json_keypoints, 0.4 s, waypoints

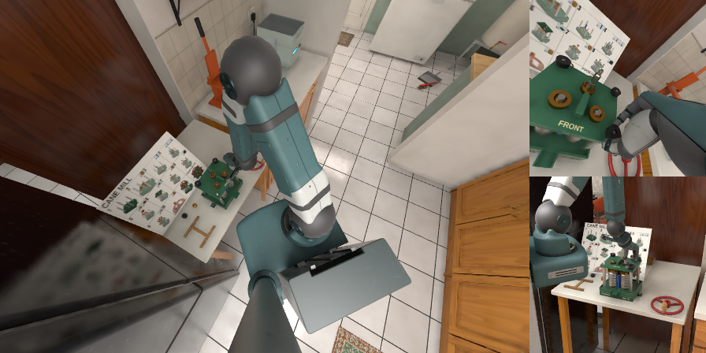R 427 150 187, 0 0 -100, 94 34 0, 16, tips 17 25 124, 15 68 126, 7 44 72. Base. Camera -2 151 929, 41 -15 -90, -35 -94 0
{"arm": {"points": [427.3, 150.4, 306.5, 410.4, 144.4, 186.6, 443.9, 156.6, 186.5], "thumb": [16.9, 25.2, 124.4], "index": [15.0, 67.6, 125.8], "middle": [6.8, 43.9, 72.2]}, "base": [0.0, 0.0, 0.000]}

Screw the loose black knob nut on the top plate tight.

{"arm": {"points": [427.6, 149.9, 306.5, 415.1, 145.7, 186.6, 439.6, 154.6, 186.5], "thumb": [-1.4, 32.6, 123.7], "index": [31.9, 60.3, 125.1], "middle": [6.8, 43.8, 72.2]}, "base": [-0.1, 0.0, 0.000]}
